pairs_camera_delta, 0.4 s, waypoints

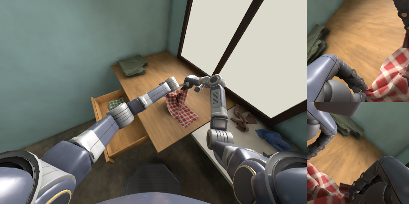R 236 -112 766, -17 38 91, -54 -81 24, 0, tips 16 38 125, 22 50 126, 3 45 124, -13 47 121, -27 49 110. L 99 -67 781, 0 58 82, 10 81 -57, 0, tips 14 -37 125, 24 -50 125, 7 -51 126, -10 -43 56, -22 -42 51. Base. Head 0 52. Camera 1408, 0 -61 -79

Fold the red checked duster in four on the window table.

R: position x=-3 y=-5 z=-6 rotation rx=-0.6 ry=+0.9 rz=+1.2 thumb thumb_x=+4 thumb_y=+38 thumb_z=-20 index index_x=-3 index_y=-23 index_z=-12 middle middle_x=+2 middle_y=-8 middle_z=-5 ring ring_x=+0 ring_y=+0 ring_z=+0 little little_x=+0 little_y=+1 little_z=+0 | L: position x=-9 y=-7 z=-10 rotation rx=+0.9 ry=+0.0 rz=+0.1 thumb thumb_x=+6 thumb_y=-39 thumb_z=-21 index index_x=-5 index_y=+17 index_z=-9 middle middle_x=-3 middle_y=+19 middle_z=-12 ring ring_x=+0 ring_y=+0 ring_z=+0 little little_x=+0 little_y=+0 little_z=+0 | base forward=+0 left=+0 turn_left=+0.0
